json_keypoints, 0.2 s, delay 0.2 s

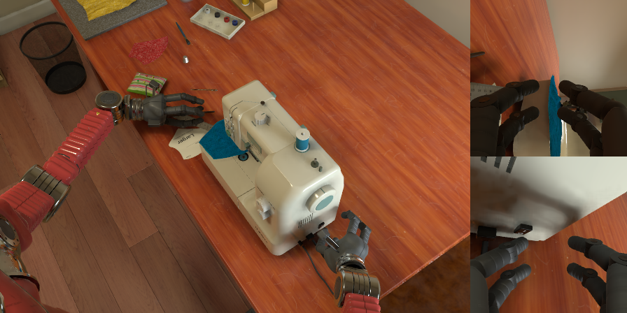R 656 118 52, 45 67 -59, 82 -4 58, 45, tips 19 -31 146, 18 30 146, -18 30 146, -18 -30 146. L 531 588 95, 87 -46 -17, 5 -26 96, 22, tips 18 19 147, 18 -19 146, -18 -19 146, -18 19 147. Camera 255 -187 1098, 24 49 -84, 86 -51 -6
{"right": {"points": [601.9, 36.8, 122.3, 629.5, 118.9, 33.1, 682.4, 116.2, 70.6], "thumb": [18.7, -30.6, 146.2], "index": [18.4, 30.3, 146.2], "middle": [-18.4, 30.3, 146.2], "ring": [-18.4, -30.3, 146.2]}, "left": {"points": [426.8, 642.8, 115.4, 532.5, 582.2, 114.8, 530.3, 593.3, 74.5], "thumb": [18.4, 18.9, 146.7], "index": [18.4, -19.0, 146.5], "middle": [-18.4, -18.9, 146.4], "ring": [-18.4, 19.0, 146.8]}}

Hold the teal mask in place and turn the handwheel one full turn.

{"right": {"points": [603.5, 7.0, 134.9, 631.2, 89.2, 46.0, 683.6, 86.4, 82.9], "thumb": [18.9, -30.2, 146.1], "index": [18.4, 30.4, 146.1], "middle": [-18.4, 30.4, 146.1], "ring": [-18.4, -30.4, 146.1]}, "left": {"points": [426.9, 642.6, 115.7, 532.6, 582.0, 114.9, 530.4, 593.1, 74.7], "thumb": [18.4, 18.6, 146.8], "index": [18.4, -18.6, 147.1], "middle": [-18.4, -19.4, 146.9], "ring": [-18.4, 18.8, 146.9]}}
